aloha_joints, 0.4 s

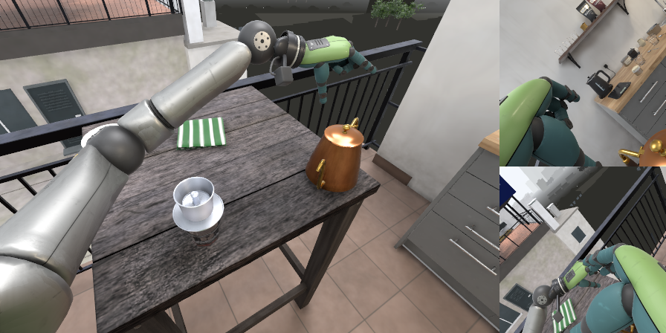R joints 82 41 -18 121 77 -89 111, 439 -116 458, 19 94 -30, 98 -22 -5, 96, tips 15 -12 123, 21 106 124, 4 106 125, -13 107 122, -28 104 102. L joints 77 26 -54 80 95 -44 -31, 673 -17 234, 38 -50 -78, -25 75 -61, 69, tips 15 11 124, 15 -104 124, 6 -44 74, -10 -40 66, -21 -39 60. Camera 129 26 457, 69 23 -69, 32 -95 0
[1.349, 0.460, -0.945, 1.397, 1.657, -0.776, -0.539, 0.72, 0.015, 0.011, 0.124, 0.015, -0.104, 0.124, 0.006, -0.044, 0.074, -0.010, -0.040, 0.066, -0.021, -0.039, 0.060, 1.439, 0.712, -0.313, 2.120, 1.343, -1.545, 1.937, 1.00, 0.015, -0.012, 0.123, 0.021, 0.106, 0.124, 0.004, 0.106, 0.125, -0.013, 0.107, 0.122, -0.028, 0.104, 0.102]

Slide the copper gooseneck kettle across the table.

[1.574, 0.091, -1.060, 0.780, 1.715, -1.139, -0.649, 0.72, 0.015, 0.011, 0.124, 0.015, -0.105, 0.124, 0.006, -0.044, 0.074, -0.010, -0.040, 0.066, -0.021, -0.039, 0.060, 1.438, 0.712, -0.312, 2.120, 1.344, -1.545, 1.937, 1.00, 0.015, -0.012, 0.123, 0.021, 0.106, 0.124, 0.004, 0.106, 0.125, -0.013, 0.107, 0.122, -0.028, 0.104, 0.102]
